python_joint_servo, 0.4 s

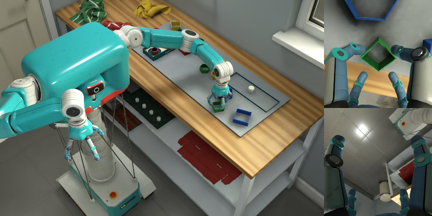R joints 108 66 -70 96 -64 105 148, 431 -241 387, 0 0 -100, 0 100 0, 126, tips 0 -73 123, 72 0 123, 0 72 123, -72 0 123. L joints 25 66 -17 93 -110 98 78, 429 496 60, -1 0 -100, 48 87 -1, 61, tips 0 37 123, 37 0 123, 0 -37 123, -37 0 123. Torso joints 416. Base. Camera 1206 -560 1459, -50 44 -75, 67 74 -2
right.servo_j([1.889, 1.158, -1.230, 1.680, -1.111, 1.840, 2.581])
right.gripper.move(0.126)
right.move_thumb(0.000, -0.073, 0.123)
right.move_index(0.072, 0.000, 0.123)
right.move_middle(0.000, 0.072, 0.123)
right.move_ring(-0.072, 0.000, 0.123)
left.servo_j([0.439, 1.153, -0.294, 1.621, -1.925, 1.704, 1.360])
left.gripper.move(0.061)
left.move_thumb(0.000, 0.037, 0.123)
left.move_index(0.037, 0.000, 0.123)
left.move_middle(0.000, -0.037, 0.123)
left.move_ring(-0.037, 0.000, 0.123)
torso.move(0.416)
base.move(0.000, 0.000, 0.000)

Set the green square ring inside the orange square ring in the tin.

left.servo_j([0.422, 1.130, -0.316, 1.599, -1.954, 1.661, 1.349])
left.gripper.move(0.052)
left.move_thumb(0.000, 0.033, 0.123)
left.move_index(0.032, 0.000, 0.123)
left.move_middle(0.000, -0.032, 0.123)
left.move_ring(-0.033, 0.000, 0.123)
